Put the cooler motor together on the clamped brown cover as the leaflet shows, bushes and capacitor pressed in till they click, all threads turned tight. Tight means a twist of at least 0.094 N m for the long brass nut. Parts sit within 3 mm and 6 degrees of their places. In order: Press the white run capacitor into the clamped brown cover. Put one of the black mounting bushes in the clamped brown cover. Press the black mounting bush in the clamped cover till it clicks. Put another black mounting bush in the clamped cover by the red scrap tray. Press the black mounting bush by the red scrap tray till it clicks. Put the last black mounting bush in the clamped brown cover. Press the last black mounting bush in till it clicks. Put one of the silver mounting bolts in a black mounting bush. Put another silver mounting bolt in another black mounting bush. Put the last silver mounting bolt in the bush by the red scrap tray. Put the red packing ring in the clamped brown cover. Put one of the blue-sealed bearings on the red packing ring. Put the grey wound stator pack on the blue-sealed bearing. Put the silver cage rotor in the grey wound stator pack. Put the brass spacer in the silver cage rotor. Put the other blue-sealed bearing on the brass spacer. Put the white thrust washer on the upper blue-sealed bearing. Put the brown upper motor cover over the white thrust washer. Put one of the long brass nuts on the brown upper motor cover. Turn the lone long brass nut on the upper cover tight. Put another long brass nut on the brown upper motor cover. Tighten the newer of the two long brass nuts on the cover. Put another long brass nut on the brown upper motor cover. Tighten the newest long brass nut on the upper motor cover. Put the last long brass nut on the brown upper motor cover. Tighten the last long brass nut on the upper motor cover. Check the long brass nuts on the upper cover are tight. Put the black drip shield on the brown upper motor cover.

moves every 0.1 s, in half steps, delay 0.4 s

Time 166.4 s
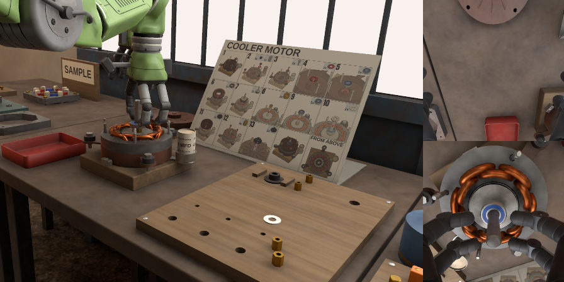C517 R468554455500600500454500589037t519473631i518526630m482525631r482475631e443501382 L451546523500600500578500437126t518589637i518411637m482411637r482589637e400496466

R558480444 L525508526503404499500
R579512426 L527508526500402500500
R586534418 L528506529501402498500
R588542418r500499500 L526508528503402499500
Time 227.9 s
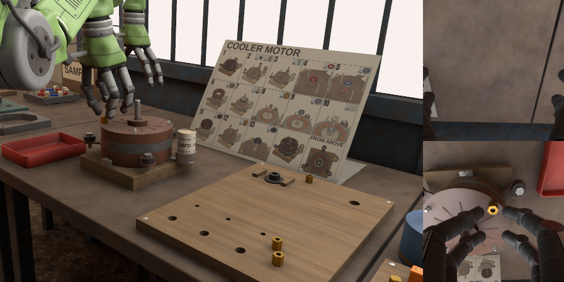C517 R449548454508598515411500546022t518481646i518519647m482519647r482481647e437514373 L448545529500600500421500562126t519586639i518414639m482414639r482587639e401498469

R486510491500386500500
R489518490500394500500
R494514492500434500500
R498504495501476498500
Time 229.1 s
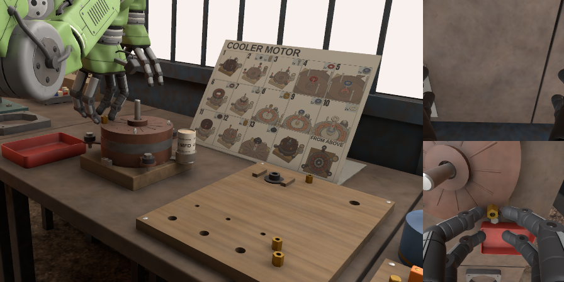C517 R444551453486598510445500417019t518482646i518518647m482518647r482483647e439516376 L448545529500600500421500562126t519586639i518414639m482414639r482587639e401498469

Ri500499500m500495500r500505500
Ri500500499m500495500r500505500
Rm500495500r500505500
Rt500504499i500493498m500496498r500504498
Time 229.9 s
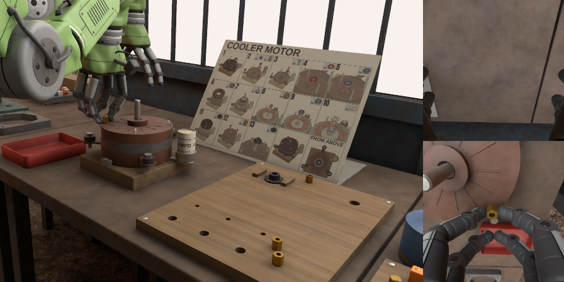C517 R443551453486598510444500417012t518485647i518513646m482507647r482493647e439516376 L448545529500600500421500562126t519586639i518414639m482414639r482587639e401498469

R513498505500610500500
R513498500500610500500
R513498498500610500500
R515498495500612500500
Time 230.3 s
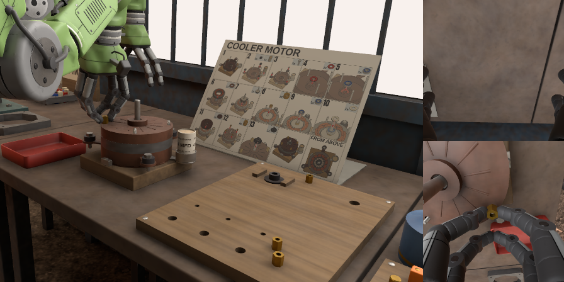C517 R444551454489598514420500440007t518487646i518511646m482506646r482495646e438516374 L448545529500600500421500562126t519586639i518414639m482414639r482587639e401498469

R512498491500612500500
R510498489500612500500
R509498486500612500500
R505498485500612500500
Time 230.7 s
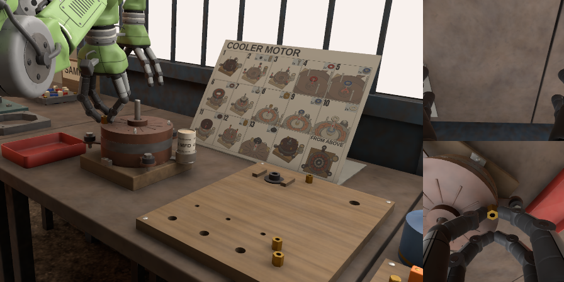C517 R448551455504598517404499528007t518488646i518511646m482506646r482495645e437513371 L448545529500600500421500562126t519586639i518414639m482414639r482587639e401498470

R503498484500612500500
R500498483500610500500
R497498484499612502500
R495498485499612502500
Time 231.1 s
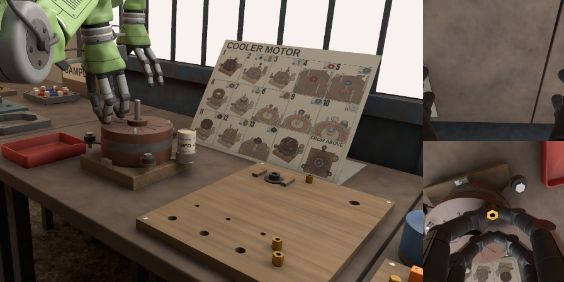C517 R451551453514599509448499585007t518487646i518511646m482506646r482495645e437510373 L448545529500600500421500562126t519586639i518414639m482414639r482587639e401498469

R491498484500612500500
R488498487500612500500
R487498489500612500500
R486498493502612501500
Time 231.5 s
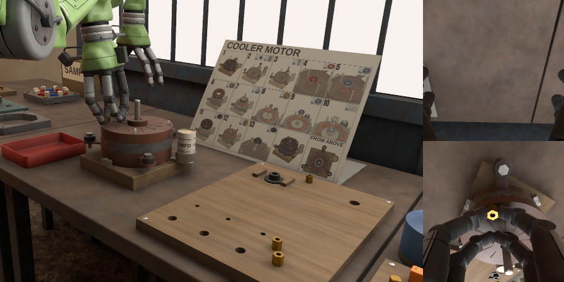C517 R451551450516599495528500596007t518487646i518511646m482506646r482495645e437503377 L448545529500600500421500562126t519586639i518414639m482414639r482587639e401498469

R485498495502604501500
R491498497500564500500
R494498498500524500500
hold
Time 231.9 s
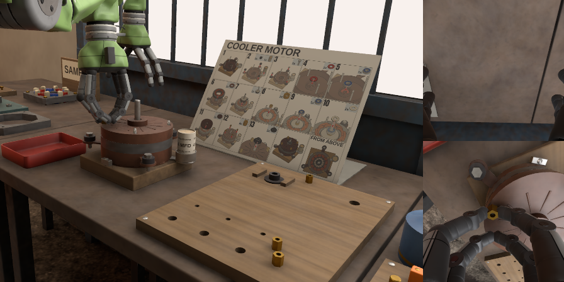C517 R449551447506598484594500534007t518488646i518511646m482506646r482495645e438492380 L448545529500600500421500562126t519586639i518414639m482414639r482587639e401498469

hold
Rt500509497i500484493m500487494r500513494
R499496497500500500500t500503499i500494498m500495498r500505498
R499494497t500499500i500501500m500501500r500499500e501508503
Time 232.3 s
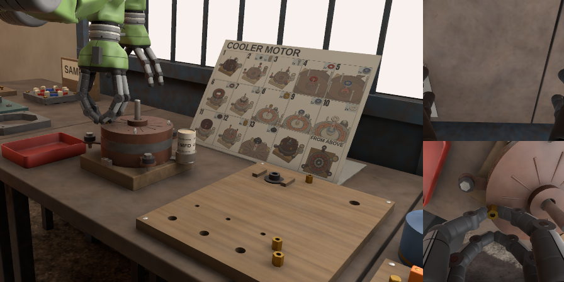C517 R447551447499598483600500495007t518488646i518511646m482506646r482495645e438490381 L448545529500600500421500562126t519586639i518414639m482414639r482587639e401498469

R498492499i500501500m500501500r500499500e500510500 Le501502503
R499486497502500501500t500498499i500501499m500502499r500499499
R501482498502494501500i500501499m500502499r500498499
R505490498500456500500t500494500i500505499m500507500r500493500
R510496501500414500500m500510501r500490501
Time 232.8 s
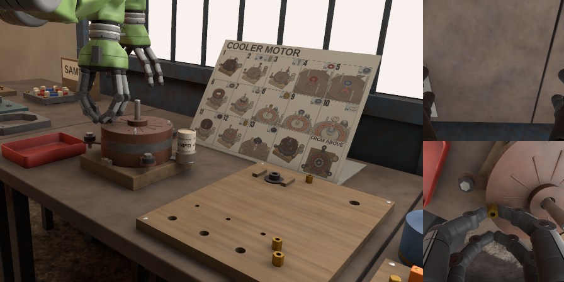C517 R447551447499598483600500495010t518486647i518512647m482507646r482494646e439490381 L448545529500600500421500562126t519586639i518414639m482414639r482587639e401499469

R512498502500394500500t500498500r500491501
R511498504500390500500r500494501
R509500505501390498500
R508500507501392498500m500501500
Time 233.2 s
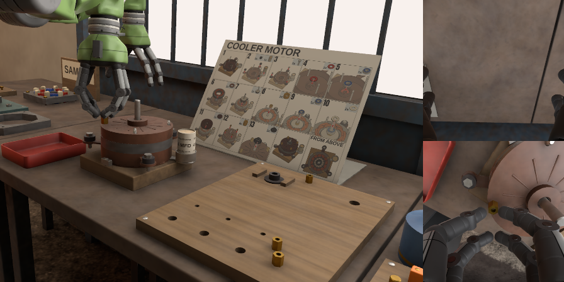C517 R448548447503599484599500517018t518482646i518516646m482512646r482489646e438492380 L448545529500600500421500562126t519586639i518414639m482414639r482587639e401499470

R506500508500390500500m500501500
R502500511500390500500
R500500513501392498500
R498498512501390498500
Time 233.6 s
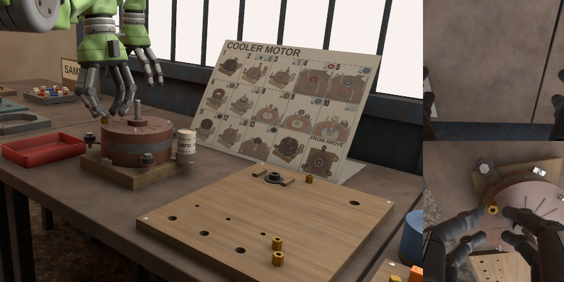C517 R450548448513599490563500577021t518481646i518519646m482518646r482482647e437497378 L448545529500600500421500562126t519586639i518414639m482414639r482587639e401499470

R494498511500390500500
R491498507500392500500
R489500507500390500500
R490502505500390500500
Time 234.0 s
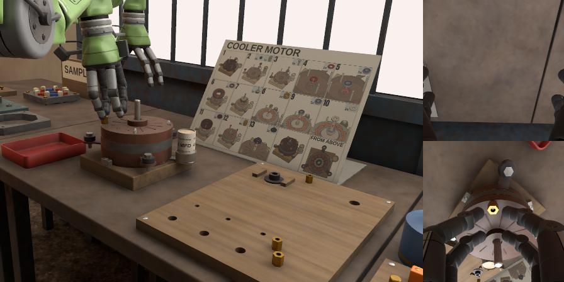C517 R451548452517598504477500597021t518481646i518519646m482519646r482481647e437506374 L448545529500600500421500562126t519586639i518414639m482414639r482587639e401499470

R488510504500390500500
R487518502503398499500
R490514499503436499500
R496504499500476500500
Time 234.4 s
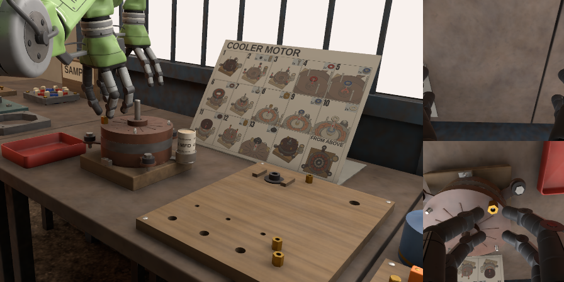C517 R449548454510599514419499559021t518481646i518519646m482519646r482481647e437509372 L448545529500600500421500562126t519586639i518414639m482414639r482587639e401499470

hold
hold
Rt500502500i500498500m500498500r500503500
Rt500504500i500496500m500496500r500505500
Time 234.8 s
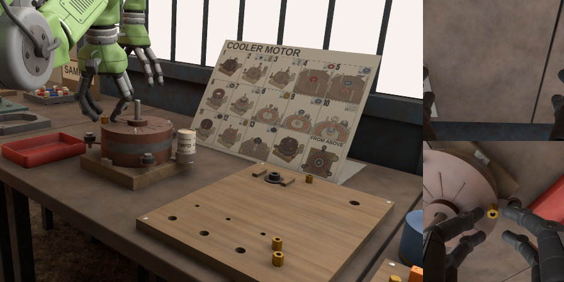C517 R447551455499598518400500495021t518481646i518519646m482519646r482481647e438512371 L448545529500600500421500562126t519586639i518414639m482414639r482587639e401499470

Rr500505500
Rt500504501i500496501m500495501r500505500
Rt501504501i500496501m500495501r500505500
Rt501504500i500495500m500495500r500505500
Rt500500499i500494500m500493500r500506500
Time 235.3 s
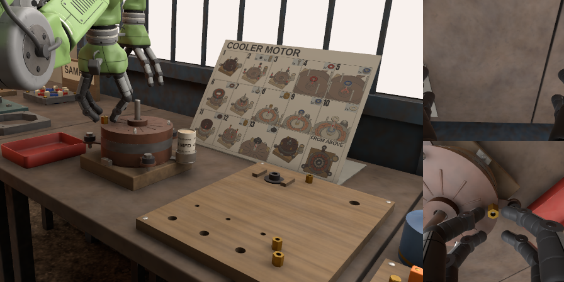C517 R447551455498598517400500493018t518483646i518517646m482517646r482484647e438512371 L448545529500600500421500562126t519586639i518414639m482414639r482587639e401499470

Rt500500499i500499499m500493499r500506499
Rm500494500r500505500
Rt500513495i500482492m500485492r500515492
Rt500524488i500467481m500471480r500529480
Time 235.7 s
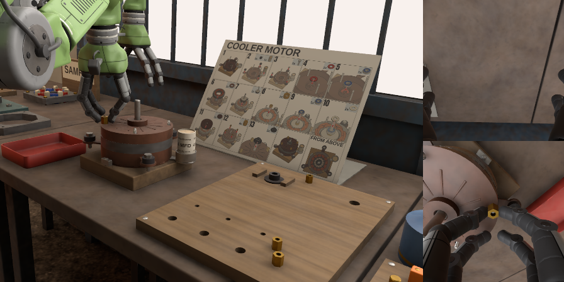C517 R447551455498598517400500493010t519487647i518513647m482511647r482490647e438512371 L448545529500600500421500562126t519586639i518414639m482414639r482587639e401499470

Rt500531482i500457470m500461469r500538469
R501498496500506500500i500458471m500463471r500537471
R503498497501534498500
R508498496501564498500r500536472
R508498494500580500500
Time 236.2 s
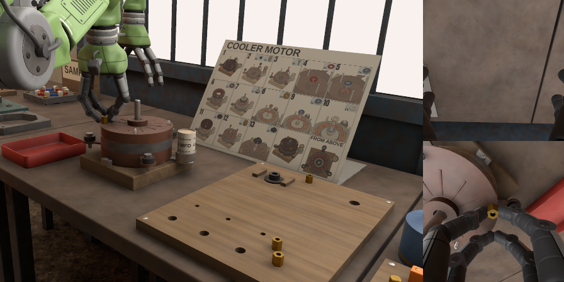C517 R447551455498598517400499493007t518488646i518511646m482505646r482496645e438512371 L448545529500600500421500562126t519586639i518414639m482414639r482587639e401499470

R509498493500578500500
R504498495500548500500
hold
R499498497500502500500
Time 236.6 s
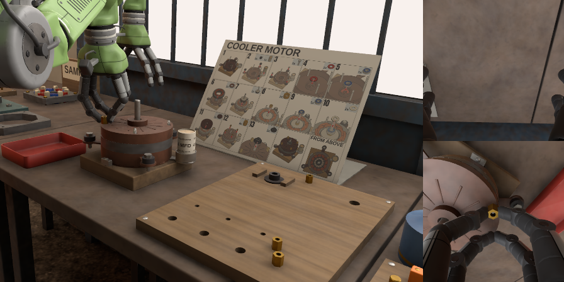C517 R448551455503598517402500517006t518489646i518511646m482505645r482496645e437512371 L448545529500600500421500562126t519586639i518414639m482414639r482587639e401499470

hold
hold
hold
hold
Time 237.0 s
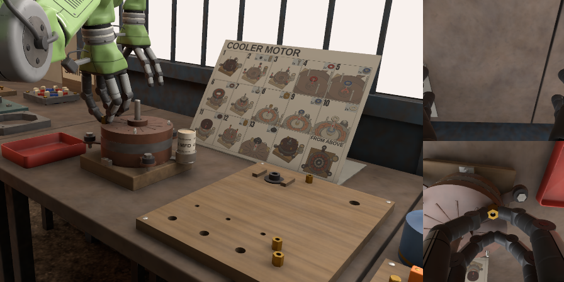C517 R449551455509598515414500552006t518489646i518511646m482505645r482496645e437510371 L448545529500600500421500562126t519586639i518414639m482414639r482587639e401499470

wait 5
R499498496500506500500
R502498494500528500500
R503498492500552500500
R503498491500562500500
R503498491502562501500
R502498494500538500500
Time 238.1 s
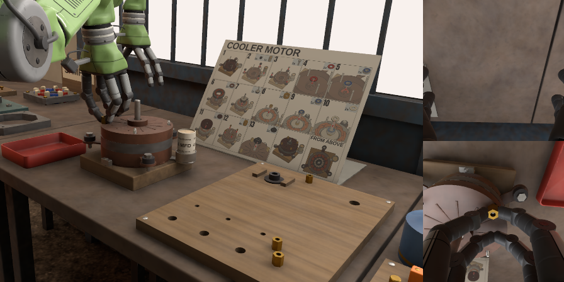C517 R449551454509598515415500553006t518489646i518511646m482505645r482496645e437510371 L448545529500600500421500562126t519586639i518414639m482414639r482587639e401499470

R499498496500514500500
hold
hold
R501498492500542500500
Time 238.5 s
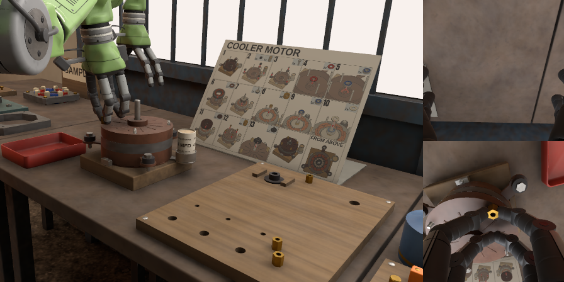C517 R451551453514598510444500583006t518489646i518511646m482505645r482496645e437508372 L448545529500600500421500562126t519586639i518414639m482414639r482587639e401499470

R502498488500580500500
R500498489500560500500
R498498495500522500500i499459472
R499498497500504500500i499459471
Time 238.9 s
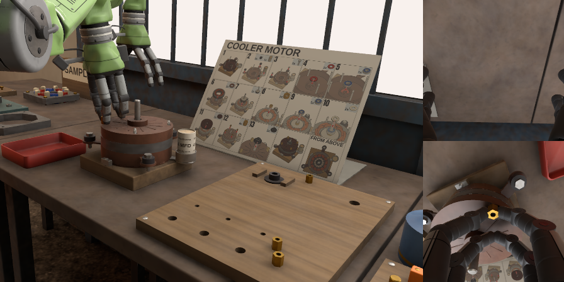C517 R451551453515598509449500586006t518489646i518511646m482505645r482496645e437507372 L448545529500600500421500562126t519586639i518414639m482414639r482587639e401499469

Ri499459472
Ri499459472
R499498497500504500500t501529482i499459472
R498498493500528500500i498459472e500500506
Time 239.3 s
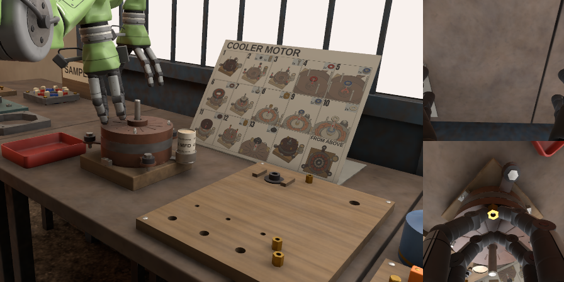C517 R451551451518598503486500599006t518489646i518511646m482505645r482496645e437504374 L448545529500600500421500562126t519586639i518414639m482414639r482587639e401499469

R499498491500550500500i498459472
R498498493500540500500i498459471
Ri498459472
Ri498459472
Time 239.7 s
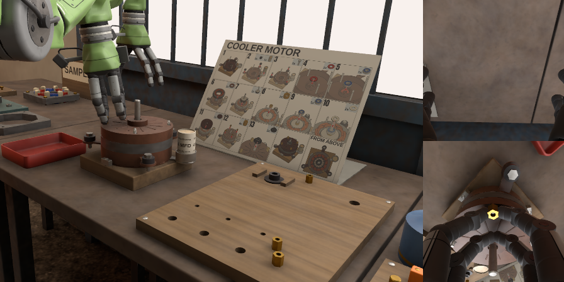C517 R451551451518598502489500599006t518489646i518511646m482505645r482496645e437504374 L448545529500600500421500562126t519586639i518414639m482414639r482587639e401499470

Ri498459471
Ri498459471
Ri498459472
R499498497502506501500i498459472
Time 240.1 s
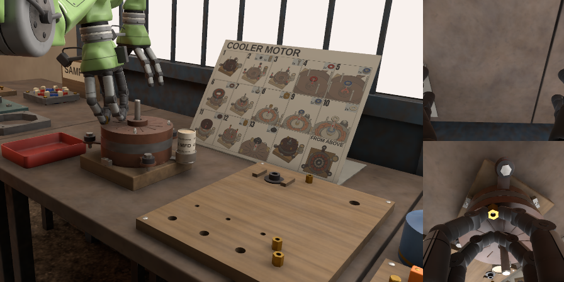C517 R451551450518598498511500599006t518489646i518511646m482505645r482496645e437503375 L448545529500600500421500562126t519586639i518414639m482414639r482587639e401499470

R498498495502532501500i498459472
R497498490500554500500i498459472
R496498492500540500500i498459472
R497498497500516500500i498459472
Ri498459472
Ri498459472
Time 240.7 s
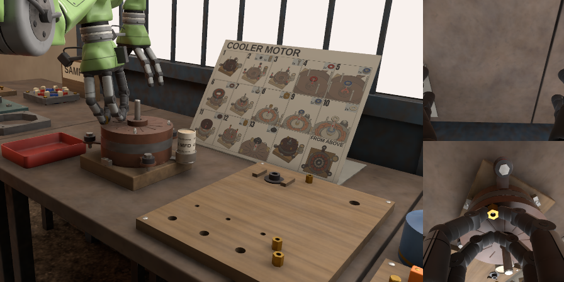C517 R451551450517598496527499596006t518489646i518511646m482505645r482496645e437501376 L448545529500600500421500562126t519586639i518414639m482414639r482587639e401499470

R499498497500504500500i498459472
R498498495500520500500i498459472
R498498495502534501500i497459472
R498498495502526501500i497459472
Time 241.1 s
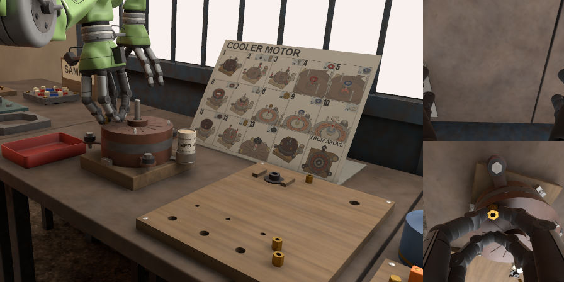C517 R451551449517598494538500592006t518489646i518511646m482505645r482496645e437500377 L448545529500600500421500562126t519586639i518414639m482414639r482587639e401499470

Ri497459472
Rt502529482i497459472
Ri497459472
Rt501523487i497467481m500470480r500529481
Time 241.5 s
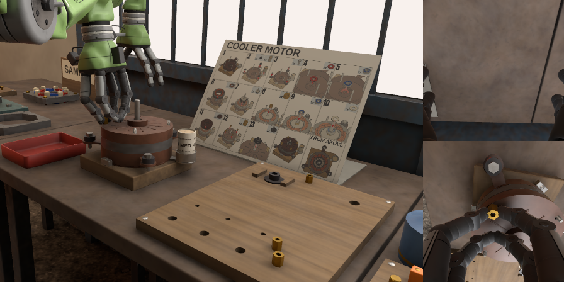C517 R451552449515598492552499585006t517489646i518511646m482505645r482496645e437499377 L448545529500600500421500562126t519586639i518414639m482414639r482587639e401499470

Rt500508497i499488495m500489495r500511495
R498494499t499500500i500500501m500501500r500499500
R498490499t500499500i500501500
R499484497t500499499i500501499m500501499r500499499
R499464496t500499499i500502499m500501499r500499499e499490502
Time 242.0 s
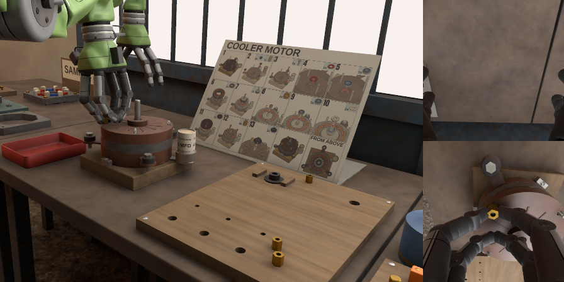C517 R451551449515598491554499584006t518489646i518511646m482505646r482496645e437499377 L448545529500600500421500562126t519586639i518414639m482414639r482587639e401499470

R506442496t500495499i500505499m500506500r500493500e502486505
R534430493500494500500t501495501m500510501r500489501e506488506
R569434490500488500500i500504500m500509501e512490508
R598470486500482500500r500494501e517506506 Le500498500
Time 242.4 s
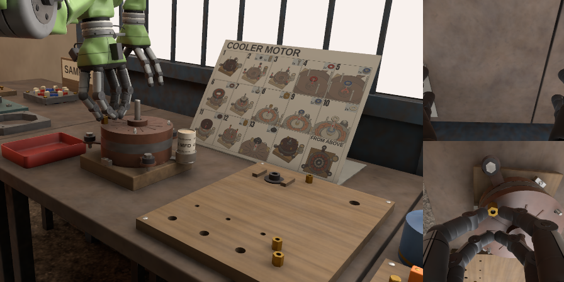C517 R451547448515599492554499584011t517486646i518513646m482508646r482493645e437497377 L448545529500600500421500562126t519586639i518414639m482414639r482587639e401499470

R616506483498480499500m500503500r500497501
R623528482499478497500
R622534484501478498500e528532510 Le500498500
R623536482501476498500r500499500
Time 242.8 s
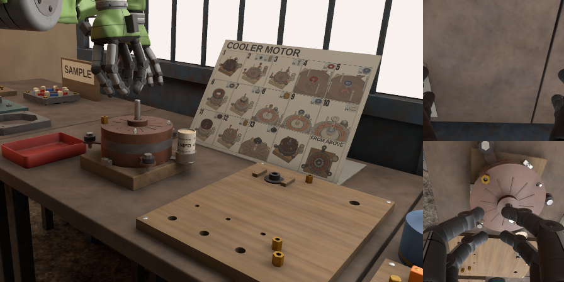C517 R461535447515599494548498587021t518481647i518518646m482517646r482484646e438495378 L448545529500600500421500562126t519586639i518414639m482414639r482587639e401499470

R621536481499476497500
R620536483499478497500
R620536483501478498500
R620536483501476496500
